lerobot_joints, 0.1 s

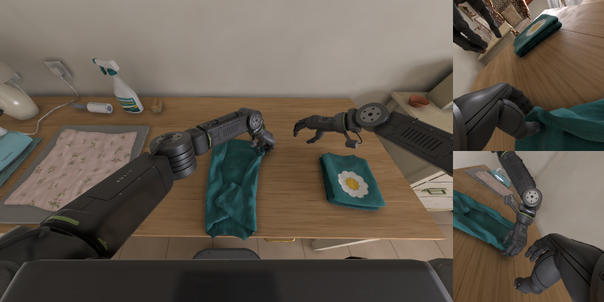R joints 62 72 -75 97 117 -42 -52, 516 -284 942, 11 17 -98, 53 82 20, 40, tips 13 13 104, 18 66 105, 3 66 105, -10 66 102, -23 68 92. L joints 66 -11 -83 38 87 -53 -42, 541 -160 826, -1 9 -100, -11 99 10, 23, tips 13 -21 104, 17 -58 105, 3 -56 105, -11 -55 102, -23 -57 92. Torso joints 743. Base. Head 0 54. Camera 127 -3 1403, 58 0 -81, 0 -100 0
{"right_j1.pos": 62.2, "right_j2.pos": 71.9, "right_j3.pos": -74.9, "right_j4.pos": 97.3, "right_j5.pos": 116.8, "right_j6.pos": -41.9, "right_j7.pos": -51.6, "right_grip.pos": 49, "right_thumb_x.pos": 12.9, "right_thumb_y.pos": 13.4, "right_thumb_z.pos": 104.4, "right_index_x.pos": 17.5, "right_index_y.pos": 65.6, "right_index_z.pos": 105.2, "right_middle_x.pos": 3.2, "right_middle_y.pos": 65.6, "right_middle_z.pos": 105.3, "right_ring_x.pos": -10.5, "right_ring_y.pos": 66.1, "right_ring_z.pos": 102.2, "right_little_x.pos": -23.3, "right_little_y.pos": 67.8, "right_little_z.pos": 91.5, "left_j1.pos": 65.5, "left_j2.pos": -11.2, "left_j3.pos": -83.3, "left_j4.pos": 37.9, "left_j5.pos": 87.3, "left_j6.pos": -52.8, "left_j7.pos": -42.3, "left_grip.pos": 29, "left_thumb_x.pos": 12.7, "left_thumb_y.pos": -21.2, "left_thumb_z.pos": 104.4, "left_index_x.pos": 17.3, "left_index_y.pos": -58.0, "left_index_z.pos": 105.1, "left_middle_x.pos": 3.5, "left_middle_y.pos": -56.3, "left_middle_z.pos": 105.0, "left_ring_x.pos": -10.9, "left_ring_y.pos": -55.3, "left_ring_z.pos": 102.1, "left_little_x.pos": -23.5, "left_little_y.pos": -57.3, "left_little_z.pos": 91.8, "t1.pos": 743.4, "forward.pos": 0.0, "left.pos": 0.0, "turn_left.pos": 0.0, "pan.pos": -0.1, "tilt.pos": 54.4}

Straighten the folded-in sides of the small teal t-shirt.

{"right_j1.pos": 62.2, "right_j2.pos": 71.9, "right_j3.pos": -74.9, "right_j4.pos": 97.3, "right_j5.pos": 116.8, "right_j6.pos": -41.9, "right_j7.pos": -51.6, "right_grip.pos": 49, "right_thumb_x.pos": 13.0, "right_thumb_y.pos": 13.2, "right_thumb_z.pos": 104.4, "right_index_x.pos": 17.5, "right_index_y.pos": 66.0, "right_index_z.pos": 105.2, "right_middle_x.pos": 3.2, "right_middle_y.pos": 66.1, "right_middle_z.pos": 105.3, "right_ring_x.pos": -10.4, "right_ring_y.pos": 66.2, "right_ring_z.pos": 102.2, "right_little_x.pos": -23.3, "right_little_y.pos": 67.9, "right_little_z.pos": 91.5, "left_j1.pos": 65.5, "left_j2.pos": -11.2, "left_j3.pos": -83.3, "left_j4.pos": 37.9, "left_j5.pos": 87.2, "left_j6.pos": -52.8, "left_j7.pos": -42.3, "left_grip.pos": 28, "left_thumb_x.pos": 12.8, "left_thumb_y.pos": -21.4, "left_thumb_z.pos": 104.2, "left_index_x.pos": 17.7, "left_index_y.pos": -56.9, "left_index_z.pos": 105.1, "left_middle_x.pos": 3.5, "left_middle_y.pos": -57.0, "left_middle_z.pos": 105.0, "left_ring_x.pos": -10.9, "left_ring_y.pos": -57.5, "left_ring_z.pos": 101.7, "left_little_x.pos": -23.4, "left_little_y.pos": -58.0, "left_little_z.pos": 91.7, "t1.pos": 743.4, "forward.pos": 0.0, "left.pos": 0.0, "turn_left.pos": 0.0, "pan.pos": -0.1, "tilt.pos": 54.4}
